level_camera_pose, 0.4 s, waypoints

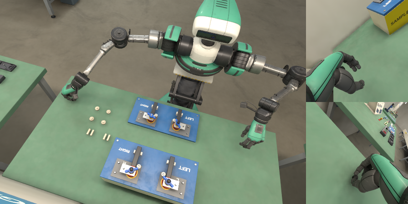R -429 974 595, -1 100 0, -100 -1 1, 2, tips 15 34 124, 16 58 125, 6 44 72, -10 40 64, -21 40 57. L 534 838 311, -1 100 -1, 27 1 96, 32, tips 15 -23 124, 24 -70 126, 6 -70 126, -10 -40 66, -21 -39 60. Base. Camera 990, 7 85 52, 100 -8 0
R393744399499600500400499501002t500500500i500500500m500500500r500500500l500500500 L634709328499600499527501596032t500500500i500500500m500500500r500500500l500500500 B500500500

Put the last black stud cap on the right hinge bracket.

R393743399499600500400499501000t501505499i501495499m500500495r500500496l501501497 Lt500501500i500501500m500501500
